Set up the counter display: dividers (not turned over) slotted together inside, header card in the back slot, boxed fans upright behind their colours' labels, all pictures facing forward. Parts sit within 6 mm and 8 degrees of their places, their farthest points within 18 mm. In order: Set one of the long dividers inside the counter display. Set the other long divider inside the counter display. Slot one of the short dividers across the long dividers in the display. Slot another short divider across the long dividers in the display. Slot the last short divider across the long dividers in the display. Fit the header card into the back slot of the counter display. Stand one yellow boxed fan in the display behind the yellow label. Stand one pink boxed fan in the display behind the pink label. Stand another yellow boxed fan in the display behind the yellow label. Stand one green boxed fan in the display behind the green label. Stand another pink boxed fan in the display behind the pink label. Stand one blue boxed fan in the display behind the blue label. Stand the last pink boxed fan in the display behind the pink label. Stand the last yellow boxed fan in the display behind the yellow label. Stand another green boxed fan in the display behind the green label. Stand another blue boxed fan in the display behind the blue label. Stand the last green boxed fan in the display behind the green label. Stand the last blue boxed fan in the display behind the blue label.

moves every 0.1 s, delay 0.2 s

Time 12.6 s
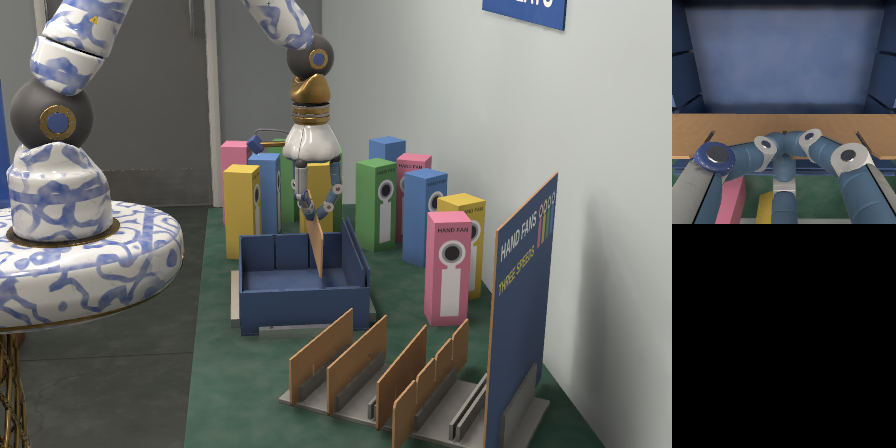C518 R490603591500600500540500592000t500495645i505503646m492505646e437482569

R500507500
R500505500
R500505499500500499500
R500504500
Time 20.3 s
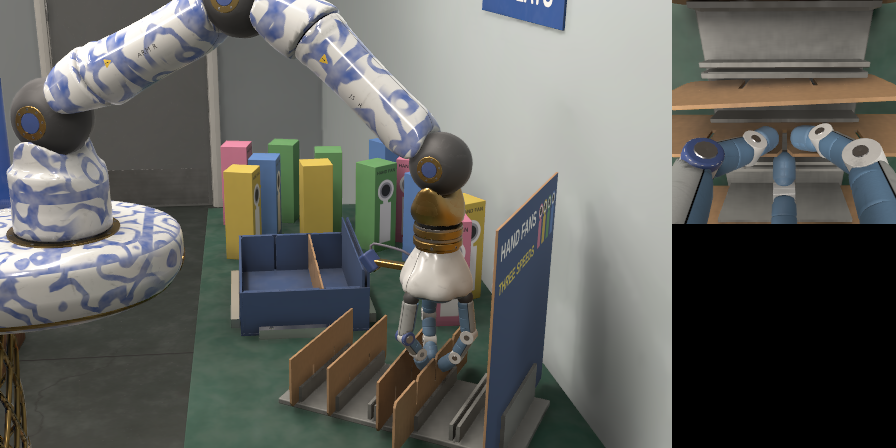C518 R530623498500600501584499554010t500488647i512507647m488507647e470514529

Rt500500499i494497499m501499499
Rt500506496i492496495m509494494
Rt500515491i482490487m521488486
Rt500523485i474486477m530483476
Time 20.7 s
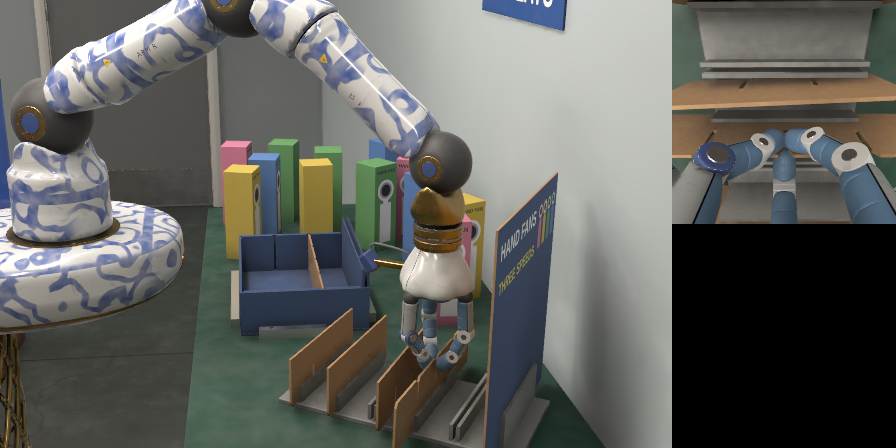C518 R530623498500600501584499554004t500491648i508504648m490506648e470514529

Rt500524484i473485476m531482474
Rt500523485i473486477m530482475
Ri473485476
Rt500522486m529483476
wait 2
R499490501
R499479502
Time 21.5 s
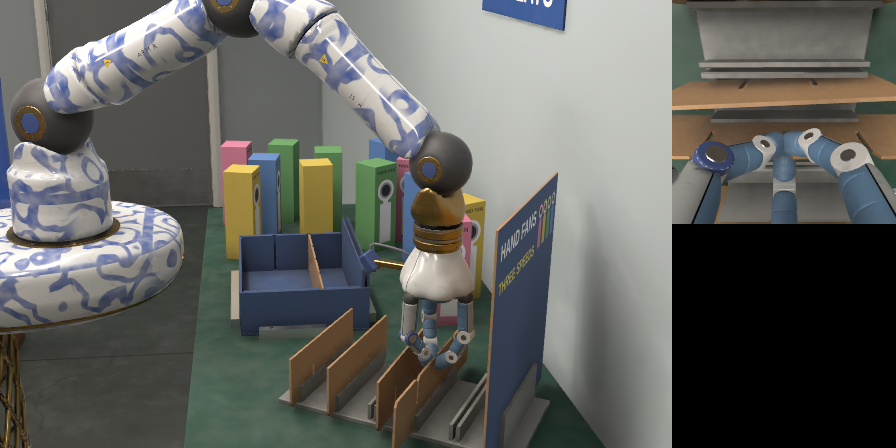C518 R530623498500600501584499554000t500494646i505503646m492505646e470514529

R498466506500499500500e490480510
R496459512500497500500e486474514
R490460524500495500500e481469518
R484465534500494500500
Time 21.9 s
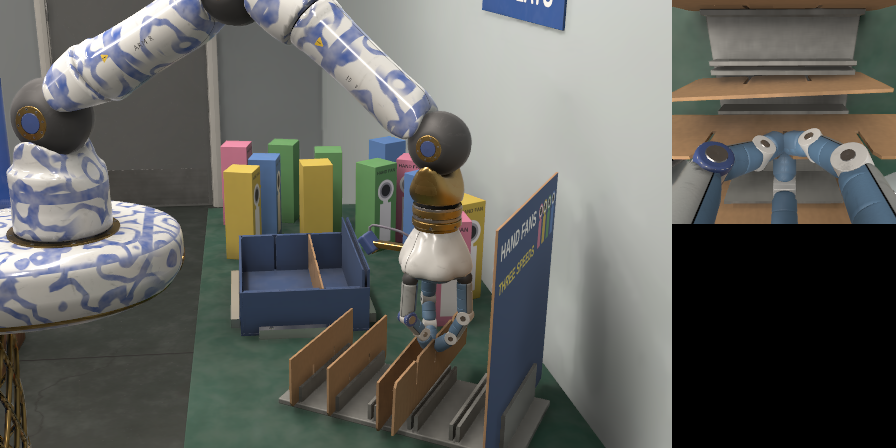C518 R530614500501600501584499555000t500494646i505503646m492505646e467509531

R479474540500493500500
R476482543501493500500
R474488544501492501500
R473491545500492501500m530482475
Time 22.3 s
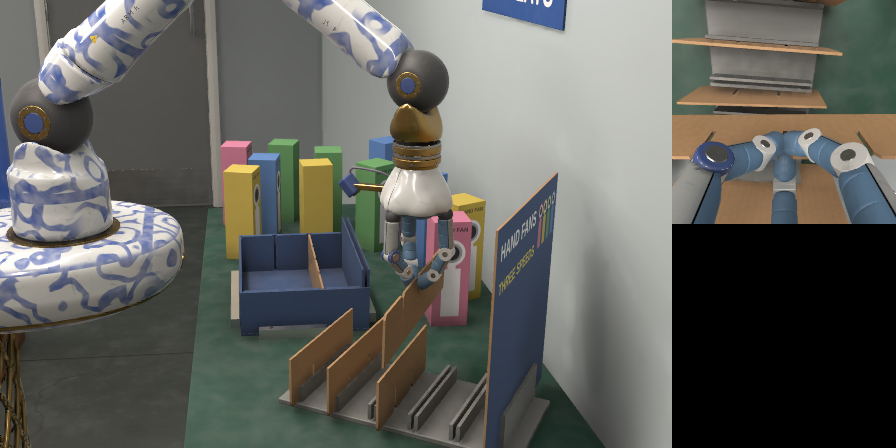C518 R524599513502600500578499562000t500494646i505503646m492505646e457495540

R472494546500492501500
R471495545500492501500
R471497544500492501500
R471498544501491501500
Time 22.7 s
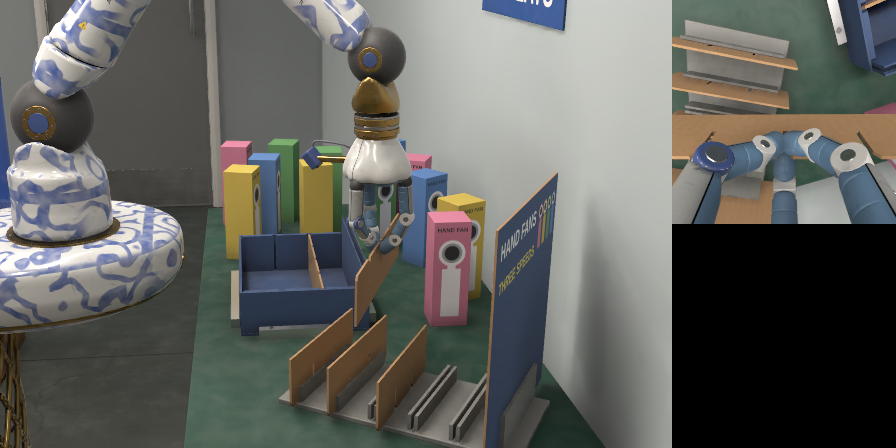C518 R512595532502600500571499571000t500494646i505503646m492505646e446485548

R471498545501491501500
R471499544500492501500
R471500544500492501500
R471501544501492501500
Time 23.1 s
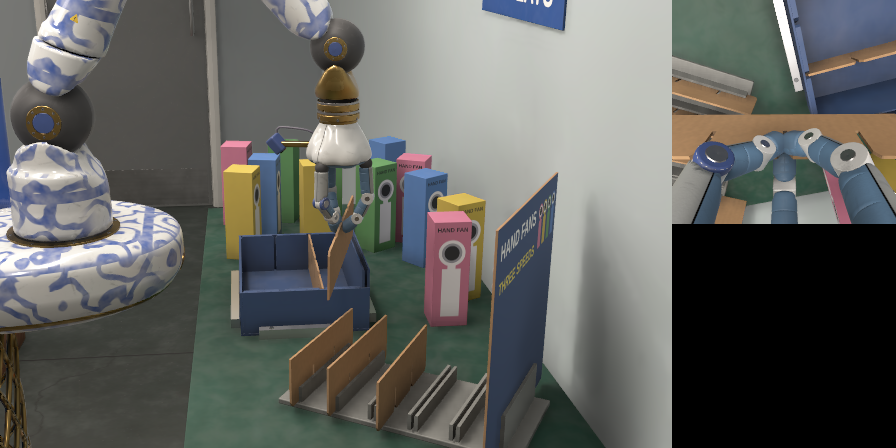C518 R499594551501600500561499579000t500494646i505503646m492505646e435479554

R471502544501492501500
R471504543500492501500
R472508543500492501500
R475511540501492501500
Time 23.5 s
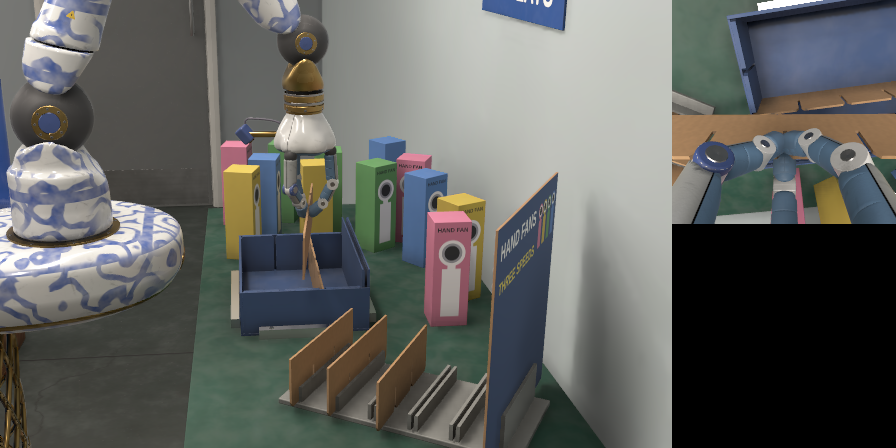C518 R487594571501600500551500586000t500494646i505503646m492505646e427476559

R482516528501494500500
R489518515500497500500
R495512507
hold
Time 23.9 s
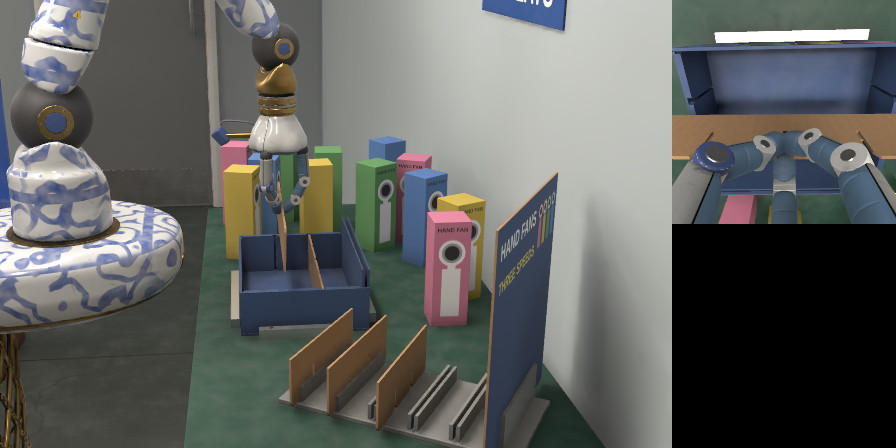C518 R476599587501600500541500591000t500494646i505503646m492505646e426476563

hold
hold
R500504499502500499500
R500508498503500497500
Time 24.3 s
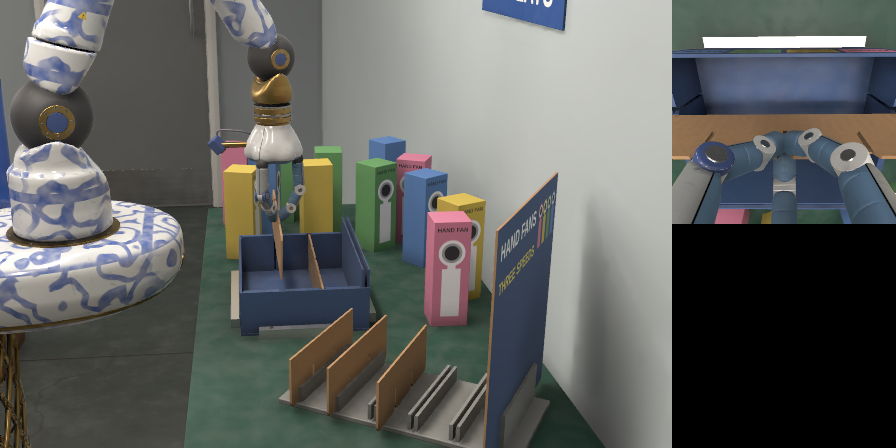C518 R475602589500600500541500591000t500494646i505503646m492505646e428477565

R500508498
R500505499
R500505500
R500505500
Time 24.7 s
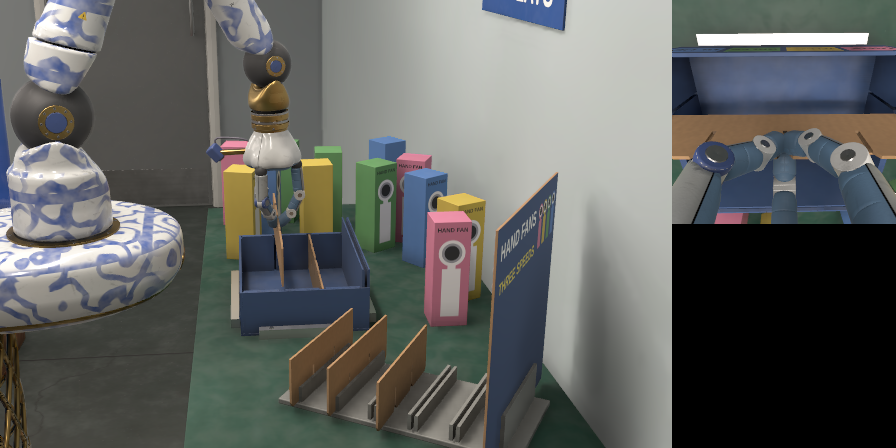C518 R475605588503600502541497591000t500494646i505503646m492505646e429477565

R500503499
R500501498
R500502499
R500503500499501500500
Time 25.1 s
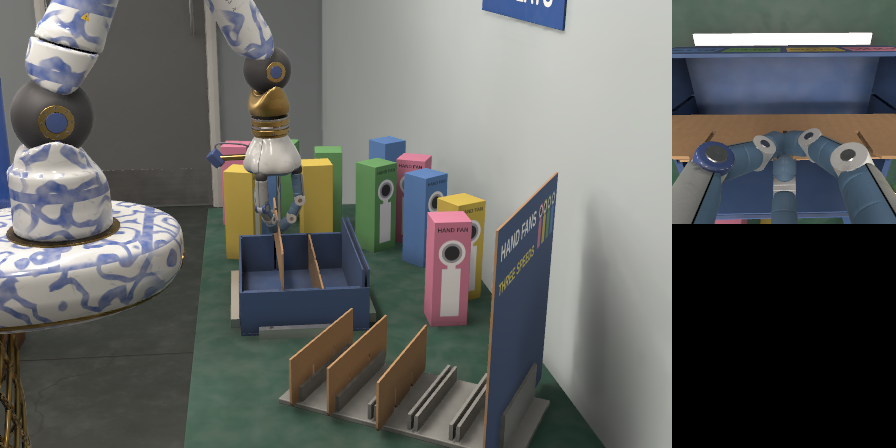C518 R475607588503600502541497591000t500494646i505503646m492505646e430478565

R500505501497501500500
R499506502t499521486m530483474
R499507501
R500507500
